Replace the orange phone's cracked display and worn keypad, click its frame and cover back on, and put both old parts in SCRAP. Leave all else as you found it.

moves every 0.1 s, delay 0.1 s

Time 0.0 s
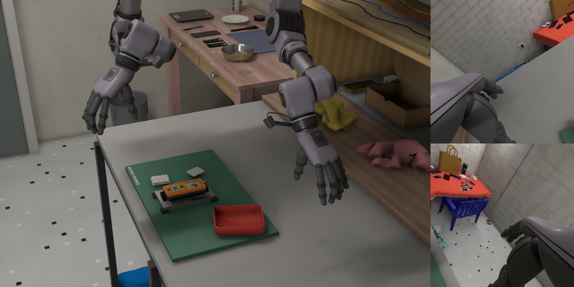C530 R435671572501600493433496426096t515488623i526605624m505606625r484606622l460602603e429651667 L555695536499600499449501586096t515512623i526395624m505394625r484394622l460398603e545632639

hold
B498501505
B492505518
B483510535
B475514551
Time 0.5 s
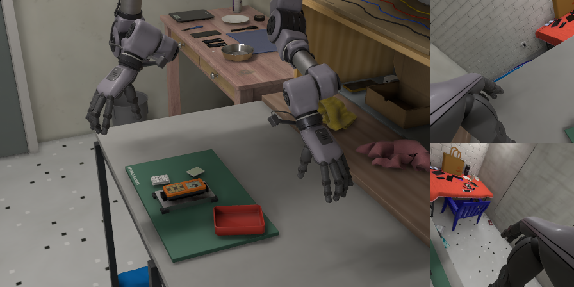C530 R442671572501600493436496423096t515488623i526605624m505606625r484606622l460602603e430651668 L563695542499600499445501583096t515512623i526395624m505394625r484394622l460398603e548632645

B470517561
B468518566
B468518567
B471516561
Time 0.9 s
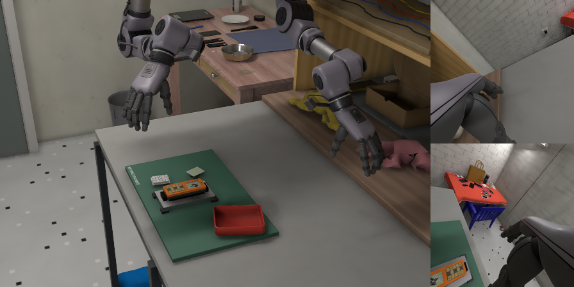C530 R468671582502600494454496411096t515488623i526605624m505606625r484606622l460602603e436651671 L593695579499600499428501569096t515512623i526395624m505394625r484394622l460398603e555632672

B476514552
B483510538
B491506520
hold
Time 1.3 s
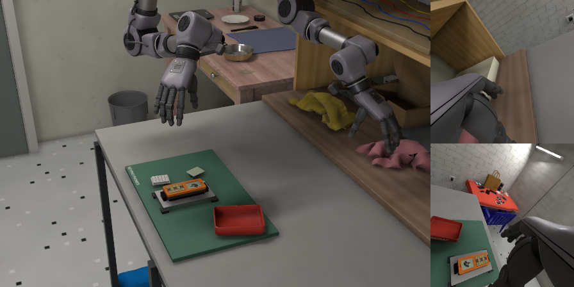C530 R479671587503600494463496407096t515488623i526605624m505606625r484606622l460602603e439651674 L603696596500600498422501562096t515512623i526395624m505394625r484394622l460398603e557632689

hold
hold
hold
hold
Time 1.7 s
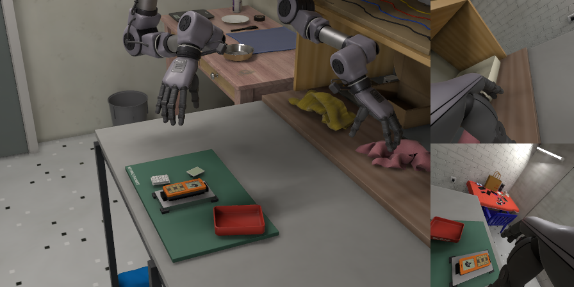C530 R478671587503600494463496407096t515488623i526605624m505606625r484606622l460602603e439651674 L603695595500600499422501562096t515512623i526395624m505394625r484394622l460398603e557632689

hold
R499509496500495500500t500503501i500497501m500497500r500497500l501498501
R499521492501489500500t500507501i499493501m500493500r501493500l501495503
R497534487501482500500t500510501i499491501m500490500r501491500l501493503
R498544483501476499500t500510500i499490500m500489500r501490500l501494503
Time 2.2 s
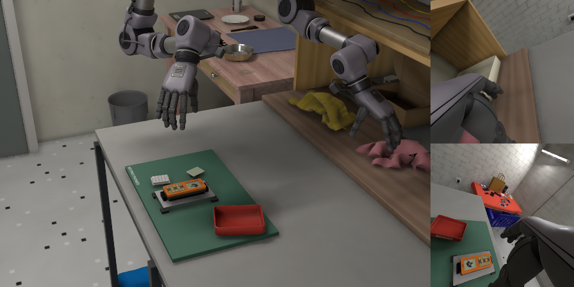C530 R478679584504600496477497403088t515495624i525598626m505599625r485599622l461597606e430648671 L603695595500600499422501562096t515512623i526395624m505394625r484394622l460398603e557632689

R497550481502473499500t500510500i499491500m500490500r501490500l501494503
R497551481502472498500t500510500i499490500m500490500r501489500l501494503
R497550481501473498500t500511500i499490500m500490500r501489500l502492502
R497548482501474498500t500506500i499491500m500495500r500495500l502491501
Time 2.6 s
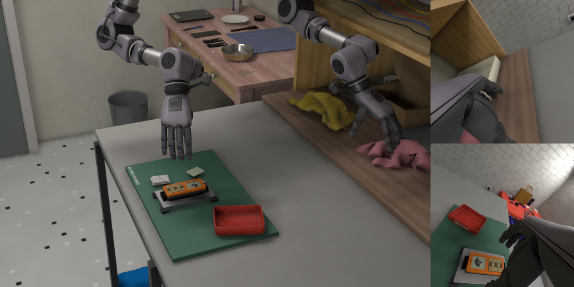C530 R477701576506600501518500402062t515508624i524585626m505586625r486585622l463588610e418643662 L603695595500600498422501562096t515512623i526395624m505394625r484394622l460398603e557632689

R498537485500480499500t500504500i500497500m500495500r500496500l501496500
R499525489500486499500t500501500m500499500r500497500l500498499
R500514494500492499500t500512499i500495499m500496499r500497500l500498499
Rt499500500i500499500m500499500r500499500l500500499
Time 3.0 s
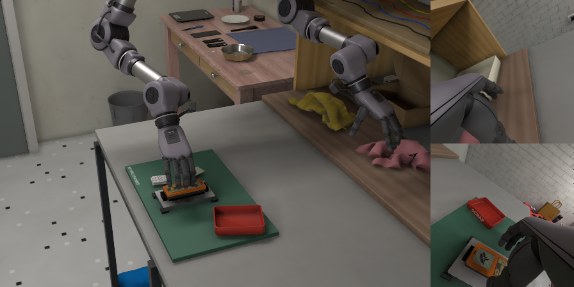C530 R477712571507600503539500408055t515512624i524581626m505582625r486581622l465582610e418643656 L603695596500600499422501562096t515512623i526395624m505394625r484394622l460398603e557632689

Rt500502500i500498500m500499500r500499500l500499500
Rt500497500i500501500m500499500l500499500
hold
R501505502t500499500m500499500
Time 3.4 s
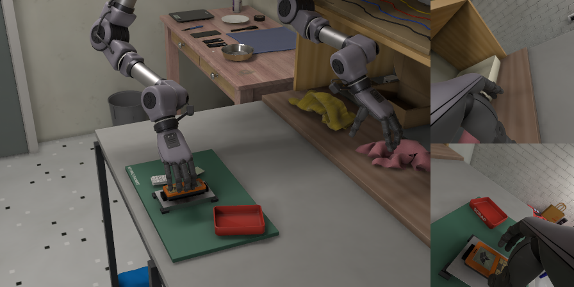C530 R477713571507600503539500408050t515514624i523579625m505580625r486580622l465580609e418643656 L603695595500600499422501562096t515512623i526395624m505394625r484394622l460398603e557632689

R502510503
R502512503
R501510501
R500506500
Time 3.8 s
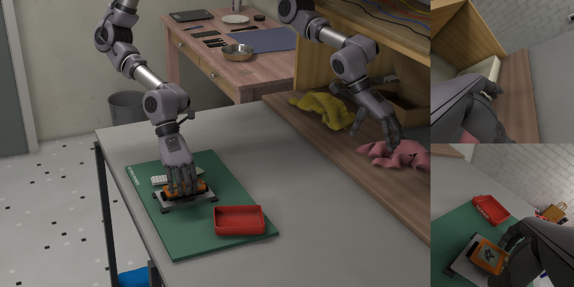C530 R477717572507600503539500408051t515514624i523579625m505580625r486580622l465580609e421644657 L603695595500600499422501562096t515512623i526395624m505394625r484394622l460398603e557632689

R500502500
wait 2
Rt500502500i500498500m500499500r500498500l501497500
Rt500505500i500495500m500495500r500495500l501494500
Rl501494500
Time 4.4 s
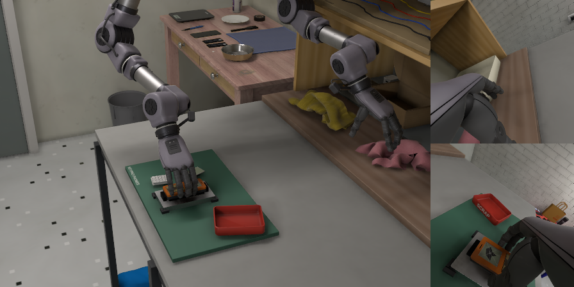C530 R477718572507600503539500408047t515516624i523578625m505578625r486578622l466577609e421645657 L603695595500600499422501562096t515512623i526395624m505394625r484394622l460398603e557632689

Rt500504500i500501500m500495500r500495500l501494500
Rt501507499i500496499m500499499r500499500l501497500
Rt502525495i499487498m500495499r500497499l500499500
Rt504540487i498479495m500490497r500494499
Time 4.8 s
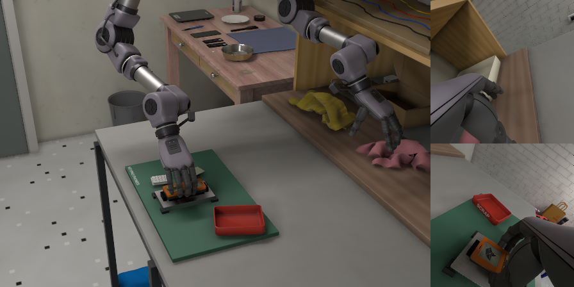C530 R477718572507600503539500408042t515519624i523576625m505577625r487576622l467572609e421645657 L603695596500600499422501562096t515512623i526395624m505394625r484394622l460398603e557632689

Rt504543484i498477495m500488497
Rt505543483i498475494m500486497r500493499
R500499499m500485496l500498500
R500498499i498475493
R500497499m500486496
R500496499
R501494498
R501492498
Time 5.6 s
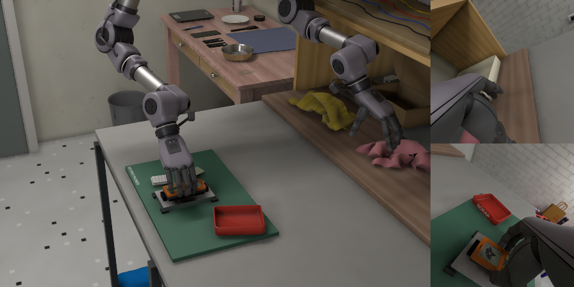C530 R477717572507600503539500408041t515520624i523576625m505576625r487576622l467570609e421644657 L603695596500600499422501562096t515512623i526395624m505394625r484394622l460398603e557632689

R501491498
R500495500
hold
hold
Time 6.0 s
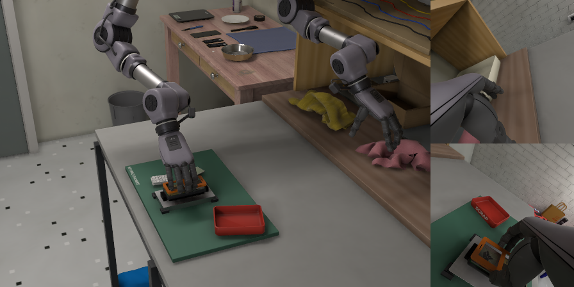C530 R478714571507600503539500408041t515520624i523576625m505576625r487576622l467570609e420644657 L603695596500600499422501562096t515512623i526395624m505394625r484394622l460398603e557632689

hold
R500491498t505540484i498477494m500487496
R500484492t504534489i498481496m500489497r500494499
R500486476t503529492i499483497m500490498r500495499
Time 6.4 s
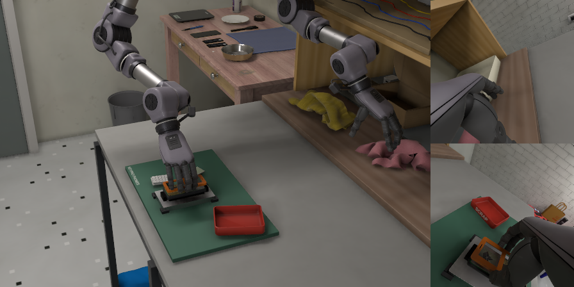C530 R478711570507600503539500408041t515520624i523576625m505576625r487576622l467570609e418643655 L603695596500600499422501562096t515512623i526395624m505394625r484394622l460398603e557632689

R501493459t502526493i499485497m500491498
R501498449500499500500t502523494i499486497m500492498r500496499
R501502449t502522494i499487497
R501514455t501521495i499488498m500493498
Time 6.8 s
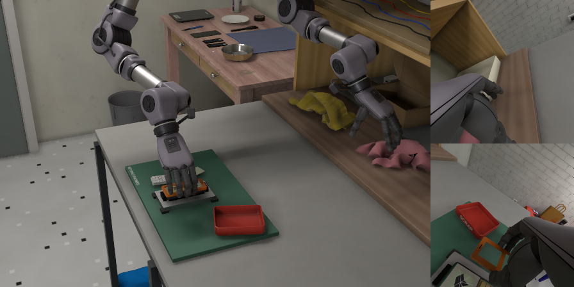C530 R479710551507600503540500409042t515519624i523576625m505576625r487576622l467570609e425642640 L603695595500600498422501562096t515512623i526395624m505394625r484394622l460398603e557632689

R501525462t501520495i499489498r500497500
R501529477t501520496m500494499
R501526492t501519496
R500522499i499490499
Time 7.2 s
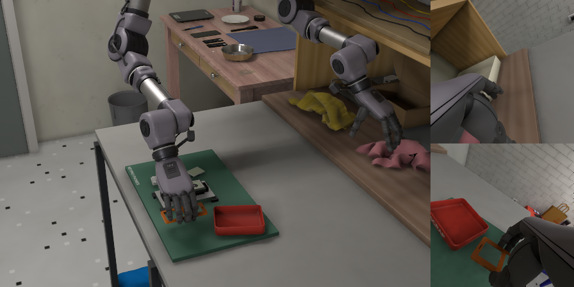C530 R479719540507600503540500409042t515518624i523576625m505576625r487576622l467570609e439644631 L603695595500600498422501562096t515512623i526395624m505394625r484394622l460398603e557632689

R500514500
hold
R499502501
Rt501518497
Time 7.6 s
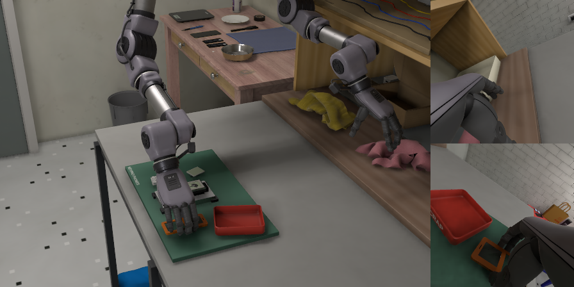C530 R479724540507600503540500408042t515518624i523576626m505576625r487576622l467570609e441644631 L603695595500600499422501562096t515512623i526395624m505394625r484394622l460398603e557632689

hold
Rt501514498i500493499m500496499r500498499
Rt500505500i500498500m500499500r500499500
Rt500500499i500501500m500501500r500501500
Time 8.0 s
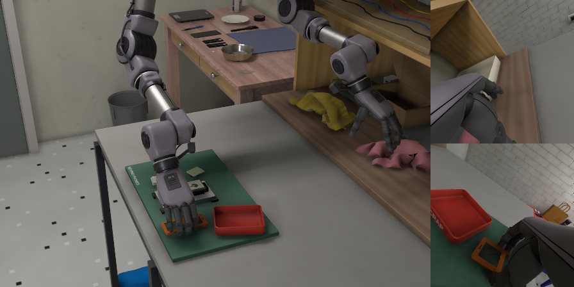C530 R479724540507600503540500408043t515518624i523576626m505576625r487576622l467570609e441644631 L603695595500600499422501562096t515512623i526395624m505394625r484394622l460398603e557632689

Rl500501500
Rt500500499i500501500m500501500r500501500l500502500
Rt500499500i500501500m500502500r500502500
Rt500498501i500503500m500504501r500503500l499504500
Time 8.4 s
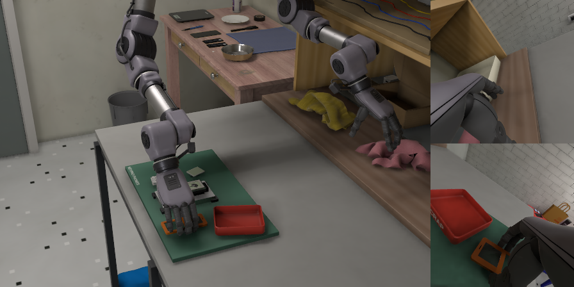C530 R479724540507600503540500408046t515516624i523577626m505577625r487577622l467572609e441644631 L603695595500600499422501562096t515512623i526395624m505394625r484394622l460398603e557632689

Rt500497501m500505501
R500499500t500498500
R500495499i500501500m500506501r500501500
R500490499
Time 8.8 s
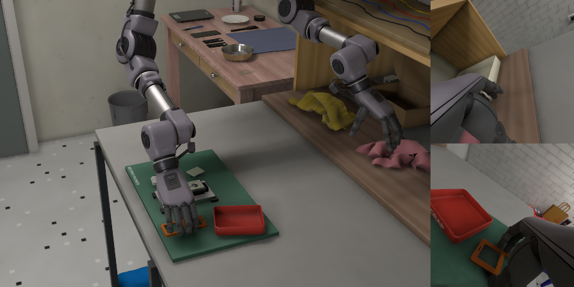C530 R479723540507600503540500408052t515513624i523580626m505582626r486580622l466575609e441644631 L603695596500600499422501562096t515512623i526395624m505394625r484394622l460398603e557632689

R500487500t500501500m500499500l499503500
R500488500m500497499l499505500
R500492500i500499499
Rm500498500r500499500
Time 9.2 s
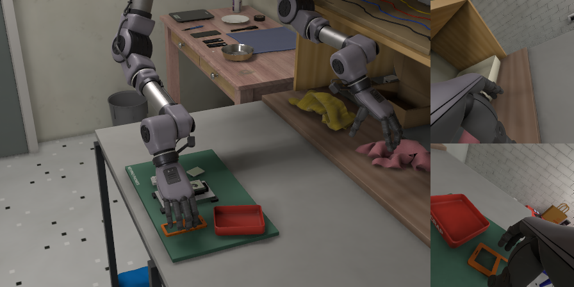C530 R479719540507600503540500408051t515514624i523580626m505580625r486580622l465579609e437643632 L603695595500600499422501562096t515512623i526395624m505394625r484394622l460398603e557632689

R500500500
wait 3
Ri500501501
Rt500494501i501508502m500489495r500494498l500498500
Rt500485501i501517501m500474480r502477488l503484498
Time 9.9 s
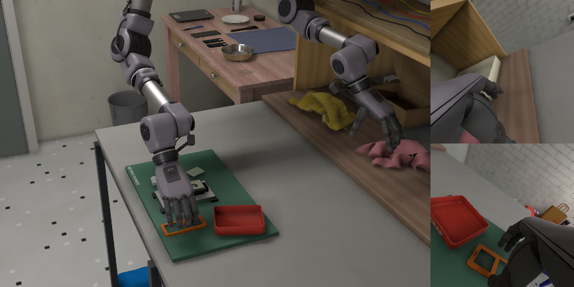C530 R479719540507600503540500408051t515513624i524582626m505576624r486578621l465580609e437643632 L603695596500600499422501562096t515512623i526395624m505394625r484394622l460398603e557632689

Rt500478499i502520499m500468462r502465468l507463482
Rt501481498i502516498m500479458r502469455l507461460
Rm500492472r500486460l504478459
Rt500495499m500499489l501495474
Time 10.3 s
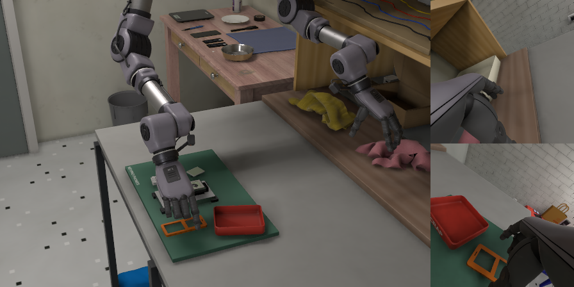C530 R479719540507600503540500408069t515490624i526604625m505544581r489540581l473537579e437643632 L603695596500600499422501562096t515512623i526395624m505394625r484394622l460398603e557632689

Rm500499496l500501489
Rr500500498l500501495
R500495500t500503501i500497501r500500499
R500487500t500507501i499494501
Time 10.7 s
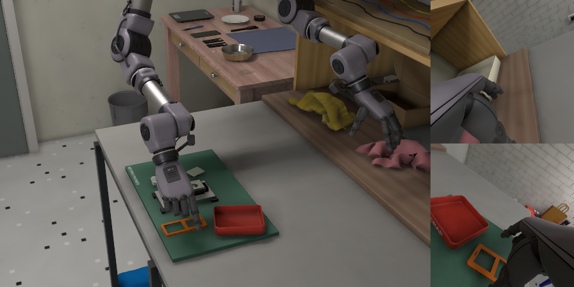C530 R479718540507600503540500408071t515488623i526604625m505543574r489540567l473538560e437643632 L603695596500600499422501562096t515512623i526395624m505394625r484394622l460398603e557632689

R500483509500501501500t500510501i499491501
R500485525499503501500t500510501i499490500
R500492541498506502500t500510498i499490497
R500497550498507502500t500510493i499490492
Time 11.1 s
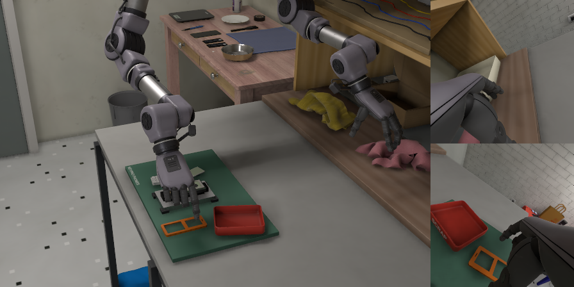C530 R479712547506600501537499407053t515499625i525592626m505543574r489540566l473538560e429644640 L603695595500600499422501562096t515512623i526395624m505394625r484394622l460398603e557632689

R500500552498507502500t500511489i499491489
R500502551498507502500t500510486i499491487
R500506540498506502500t500510490i499491491
R500513525t500501500i500499500l500500499
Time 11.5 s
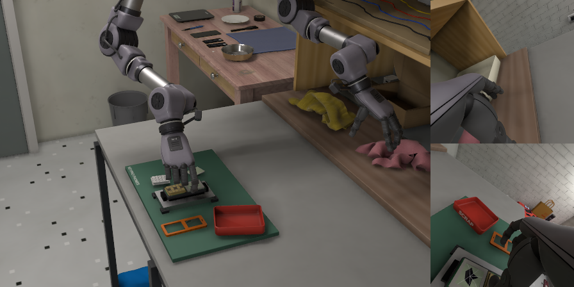C530 R478712568502600497527497404031t515514611i524578612m505543574r489540566l473538560e425646659 L603695596500600499422501562096t515512623i526395624m505394625r484394622l460398603e557632689

R500513510500501500500t500504500i500496499m500500498r500500498l500500498
R500507503t500501499i500498499m500501500r500500499l500500499
Rt500502497m500500501r500500501l500500501
Rt500501498i500499499r500500501l500500501
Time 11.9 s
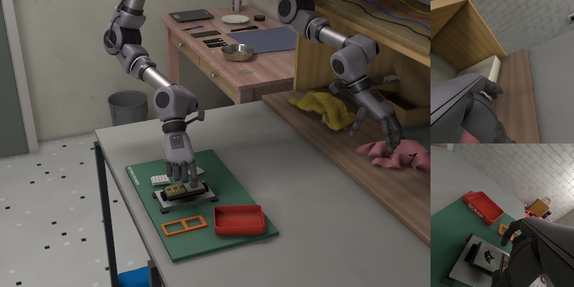C530 R478716572502600497526496403026t515518610i523574610m505544573r489540565l473538559e426647662 L603695596500600499422501562096t515512623i526395624m505394625r484394622l460398603e557632689

Rt500501499
R500502500t500502500
R501507500t500501500
R501509500
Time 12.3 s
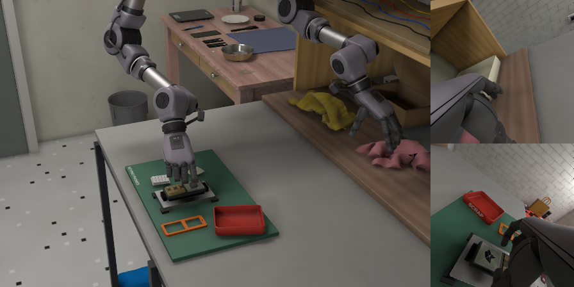C530 R478718572502600497526497403023t516520608i523573609m505543574r489540566l473538560e427647662 L603695595500600499422501562096t515512623i526395624m505394625r484394622l460398603e557632689

R501509500
R499506500
R500503500
hold
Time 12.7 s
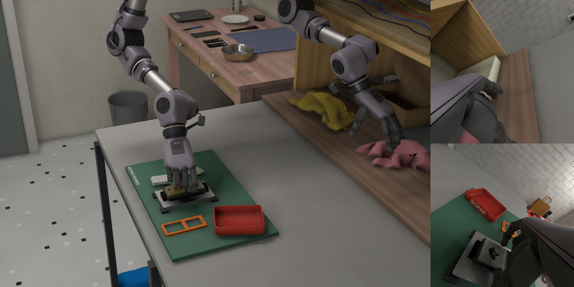C530 R478720572502600497526497403023t516520608i523573609m505543574r489540566l473538560e428648662 L603695596500600499422501562096t515512623i526395624m505394625r484394622l460398603e557632689

hold
hold
Rt500503500i500497500
Rt500505500i500495500
hold
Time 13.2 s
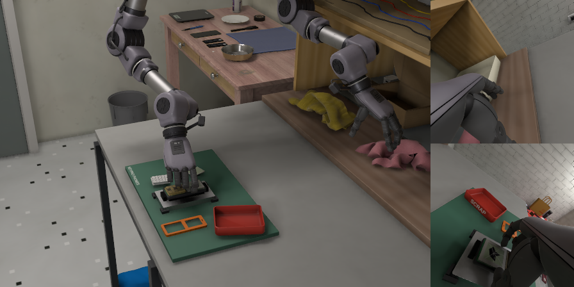C530 R478720572502600497526497403020t515522608i523571609m505543574r489540566l473538560e428648662 L603695596500600499422501562096t515512623i526395624m505394625r484394622l460398603e557632689

Rt500499500i500499500
Rt501503499i500496499m500500499r500500499l500500499
Rt501504499m500500498r500500498l500500498
Rm500500497
Ri500495498r500500498
Rt500504499
R499500500l500500499
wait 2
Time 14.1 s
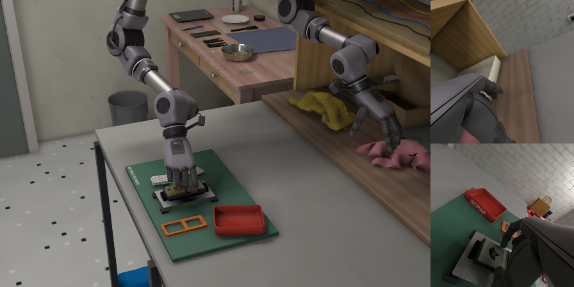C530 R478720572502600497526497403020t515522608i523570610m505543571r489540563l473538557e428648662 L603695596500600499422501562096t515512623i526395624m505394625r484394622l460398603e557632689

R500499500
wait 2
Rt501505499i500494498m500500499
hold
R499498499t501507498i500493497r500501499
hold
Rt500509498i499491497m500500499l500501499
R500498499
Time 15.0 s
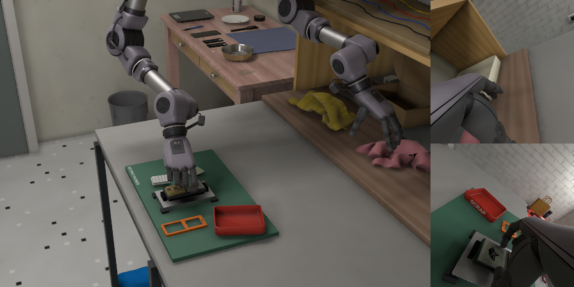C530 R478720572502600497526497403020t515522609i523570610m505543570r489541562l473539556e428648662 L603695596500600499422501562096t515512623i526395624m505394625r484394622l460398603e557632689

Rt500510497i499490496m500500499r500500499
Rt501511497i499489495l500500499
Rt501512496i499488494m500500499r500500499
R500498499
Rt501514496i499487494m500501499r500500499
R500497499
Rt501515495i499486493m500500499l500500499
R500496499
Rt502516494i499484492m500500499r500501499
R500495499
Rt502517493i499482490m500500499
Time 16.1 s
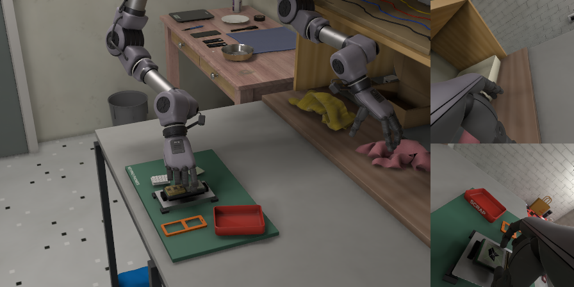C530 R478719572502600497525497403019t515523610i523570611m505544567r488542560l473538554e428648662 L603695596500600499422501562096t515512623i526395624m505394625r484394622l460398603e557632689

R500495498t502518493r500500499l500501499
R499500501
R500500501t503519492i499483491m500500499
hold
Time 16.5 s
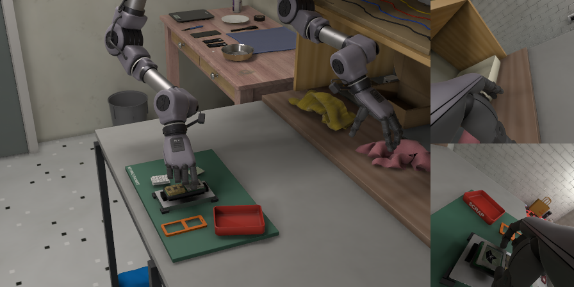C530 R478718572502600497526496403018t515523609i523569610m505544567r488542559l472539553e427647662 L603695596500600499422501562096t515512623i526395624m505394625r484394622l460398603e557632689

R500499500t503520492i499481491r500500499
hold
R500499500t503521491i499480489m500501499l500500499
R500498500
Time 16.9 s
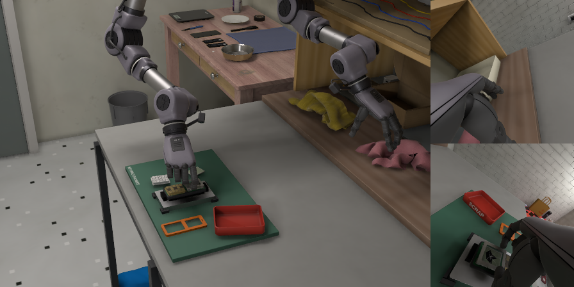C530 R478717572502600497526497403018t515523609i523569610m505544566r488542558l472539553e427647662 L603695596500600499422501562096t515512623i526395624m505394625r484394622l460398603e557632689

Rt503523490i498479488
hold
Rt504524489i498478487m500500499r500501499
hold
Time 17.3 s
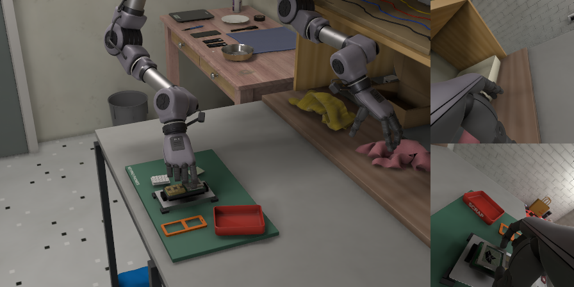C530 R478717572502600497526497403018t514523609i523569610m505545564r488543557l472539552e427647662 L603695596500600499422501562096t515512623i526395624m505394625r484394622l460398603e557632689

Rt504525489i498477486l500501499
R501496500t504523490i498478488m500500499r500500499
R502488500t504520492i499481490
R512485500500501500500t501504500i500498502m500500499l500500499
R528489500t501501502i500499503
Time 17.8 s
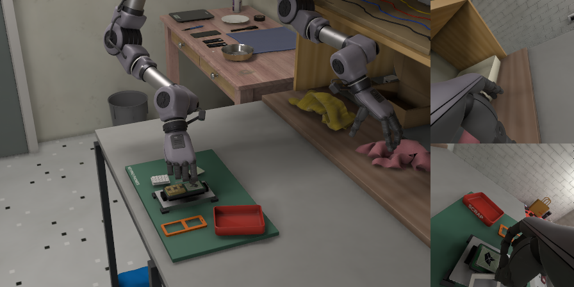C530 R479714572502600497526497403000t516540602i522552602m505545563r488543556l472540551e427647662 L603695595500600499422501562096t515512623i526395624m505394625r484394622l460398603e557632689

R533495500500501500500t499487506i500505507m500499511r500498510l501497508
R518499500t499490504i500502505
Rt499496503i500499504
R499500500t500505501i500496501r500500502
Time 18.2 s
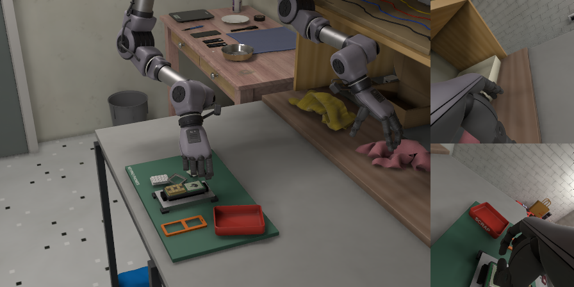C530 R489712572502600497524496403002t516532608i522554610m505544574r489540566l473537559e436650663 L603695595500600499422501562096t515512623i526395624m505394625r484394622l460398603e557632689

Rt500507500i500495500
Rt500506500
Rt499502502i500502503
Rt499491509i501516513
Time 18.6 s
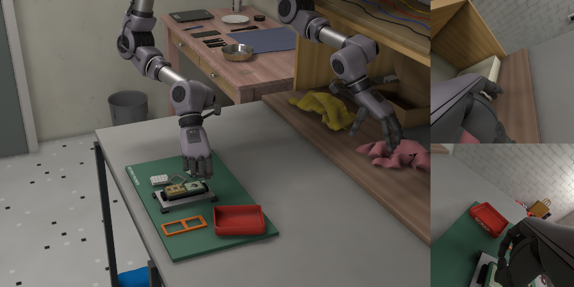C530 R489712572502600497524496403000t516538609i521551610m505544574r489540566l473537559e436650663 L603695596500600499422501562096t515512623i526395624m505394625r484394622l460398603e557632689

Rt498472516i503536517
Rt500458513i504545510
Rt501464505i503536500
Rt502477498i502518497
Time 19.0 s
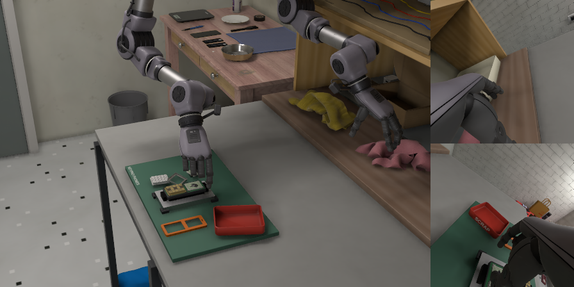C530 R489712572502600497524496403058t514498626i525599626m505544574r489540566l473537559e436650663 L603695596500600499422501562096t515512623i526395624m505394625r484394622l460398603e557632689

Rt501489497
hold
Rt500501500
R498498502500502499500t500506501i500496501
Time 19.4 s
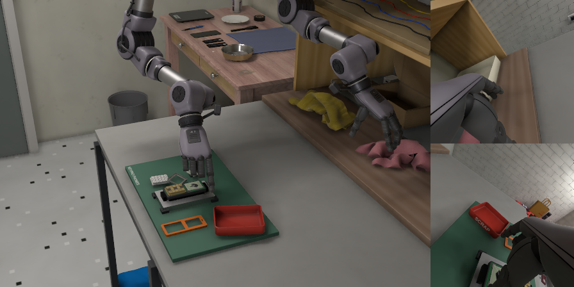C530 R489712572502600497524496403071t515488623i526605625m505544574r489540566l473537559e436650663 L603695596500600499422501562096t515512623i526395624m505394625r484394622l460398603e557632689

R496494504499504497500t499509501i499493501
R491495508499507494500t499510501i499491501
R486498513499511492500t500510500i499490500
R482500516498515490500t500510500i499490500
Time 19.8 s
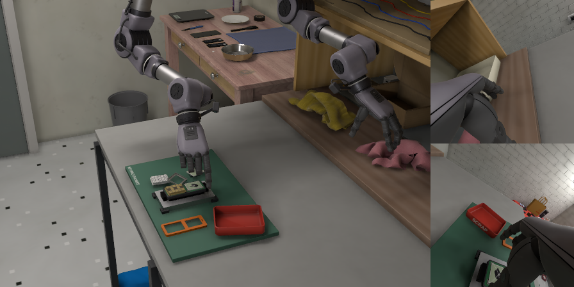C530 R485710575509599495514494401053t515501625i525594626m505544574r489540566l473537559e430649667 L603695595500600499422501562096t515512623i526395624m505394625r484394622l460398603e557632689

R482501517497516489500t500505500i499490500
R483501516498515489500t500505500i500496500
R483501516498515489500i500496500
R483500517498515489500t500504500
